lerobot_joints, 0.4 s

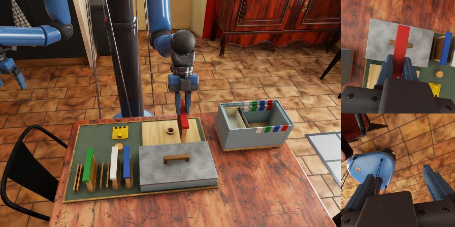R joints 29 -3 116 0 -113 -29, 364 -376 202, 0 0 -100, 0 -100 0, 94. L joints 20 8 114 5 -97 -7, 527 361 283, 42 7 -91, 19 -98 1, 21. Torso joints 817. Base. Camera 1110 353 843, -71 -4 -70, -8 100 2
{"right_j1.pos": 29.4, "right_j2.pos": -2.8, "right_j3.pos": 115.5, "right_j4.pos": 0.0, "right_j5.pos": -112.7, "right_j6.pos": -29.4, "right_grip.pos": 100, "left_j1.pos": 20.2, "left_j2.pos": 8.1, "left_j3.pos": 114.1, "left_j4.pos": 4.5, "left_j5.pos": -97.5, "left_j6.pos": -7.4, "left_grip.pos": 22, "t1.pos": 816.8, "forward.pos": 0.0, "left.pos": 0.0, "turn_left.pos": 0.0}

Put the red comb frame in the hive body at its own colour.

{"right_j1.pos": 29.4, "right_j2.pos": -2.9, "right_j3.pos": 115.6, "right_j4.pos": 0.0, "right_j5.pos": -112.7, "right_j6.pos": -29.4, "right_grip.pos": 100, "left_j1.pos": 35.6, "left_j2.pos": 9.6, "left_j3.pos": 112.3, "left_j4.pos": 10.6, "left_j5.pos": -98.7, "left_j6.pos": -20.6, "left_grip.pos": 0, "t1.pos": 816.8, "forward.pos": -0.1, "left.pos": -0.1, "turn_left.pos": 0.0}
